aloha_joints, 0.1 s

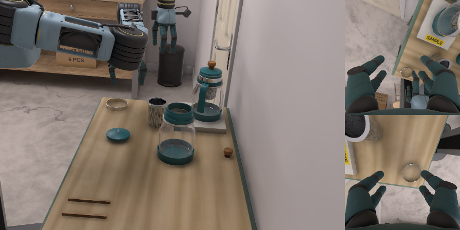R joints 76 8 -85 94 76 -94 -88, 395 54 976, 1 -1 -100, -99 12 -1, 74, tips 18 -45 131, 19 45 132, -19 46 131, -19 -45 131. L joints 108 28 -108 82 -73 84 -35, 531 121 1073, 0 0 -100, 6 -100 0, 72, tips 19 44 131, 19 -44 131, -19 -44 131, -19 44 131. Torso joints 758. Base. Camera 198 -1146 1474, 26 85 -46, 96 -25 7
[1.892, 0.482, -1.877, 1.435, -1.272, 1.460, -0.615, 0.65, 0.019, 0.044, 0.131, 0.019, -0.044, 0.131, -0.019, -0.044, 0.131, -0.019, 0.044, 0.131, 1.334, 0.134, -1.489, 1.640, 1.331, -1.643, -1.537, 0.67, 0.018, -0.045, 0.131, 0.019, 0.045, 0.132, -0.019, 0.046, 0.131, -0.019, -0.045, 0.131, 0.758, 0.000, 0.000, 0.000]

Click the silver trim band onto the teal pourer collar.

[1.891, 0.482, -1.877, 1.435, -1.273, 1.459, -0.615, 0.64, 0.019, 0.044, 0.131, 0.019, -0.045, 0.131, -0.019, -0.045, 0.131, -0.019, 0.045, 0.131, 1.256, 0.061, -1.565, 1.613, 1.247, -1.573, -1.474, 0.67, 0.018, -0.045, 0.131, 0.019, 0.046, 0.132, -0.019, 0.046, 0.132, -0.019, -0.046, 0.131, 0.758, 0.000, 0.000, 0.001]
